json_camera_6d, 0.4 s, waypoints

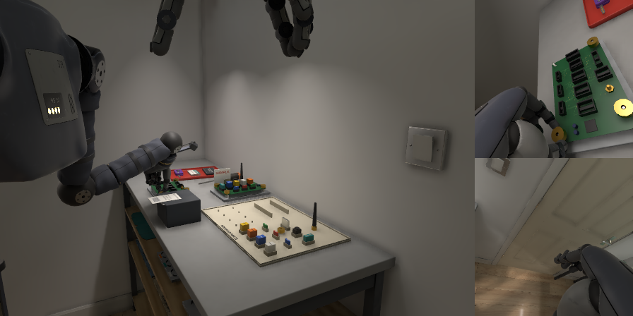R -9 -104 288, 0 98 22, 100 -2 6, 96, tips 15 -12 123, 21 106 124, 4 106 125, -13 107 122, -28 104 102. L -275 122 1177, 0 98 21, 69 15 -71, 7, tips 15 -30 124, 15 -61 125, 7 -44 67, -9 -40 59, -21 -39 54. Base. Camera 414, 0 -98 -21
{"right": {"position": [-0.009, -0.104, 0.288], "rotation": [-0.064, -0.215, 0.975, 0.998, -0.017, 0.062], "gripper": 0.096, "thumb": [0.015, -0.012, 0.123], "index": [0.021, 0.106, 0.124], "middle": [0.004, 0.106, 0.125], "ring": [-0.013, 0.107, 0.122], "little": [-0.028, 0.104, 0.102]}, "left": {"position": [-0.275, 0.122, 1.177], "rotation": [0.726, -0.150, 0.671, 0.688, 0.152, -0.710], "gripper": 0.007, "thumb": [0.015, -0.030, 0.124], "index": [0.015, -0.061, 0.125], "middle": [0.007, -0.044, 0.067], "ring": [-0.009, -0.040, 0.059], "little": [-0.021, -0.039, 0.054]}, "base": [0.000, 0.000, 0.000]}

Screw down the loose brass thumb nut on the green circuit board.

{"right": {"position": [-0.010, -0.104, 0.288], "rotation": [-0.064, -0.215, 0.975, 0.998, -0.017, 0.061], "gripper": 0.096, "thumb": [0.015, -0.012, 0.123], "index": [0.021, 0.106, 0.124], "middle": [0.004, 0.106, 0.125], "ring": [-0.013, 0.107, 0.122], "little": [-0.028, 0.104, 0.102]}, "left": {"position": [-0.275, 0.122, 1.178], "rotation": [0.871, -0.109, 0.480, 0.492, 0.184, -0.851], "gripper": 0.000, "thumb": [0.016, -0.042, 0.121], "index": [0.017, -0.052, 0.122], "middle": [0.007, -0.044, 0.064], "ring": [-0.010, -0.041, 0.057], "little": [-0.021, -0.040, 0.051]}, "base": [0.000, 0.000, 0.000]}
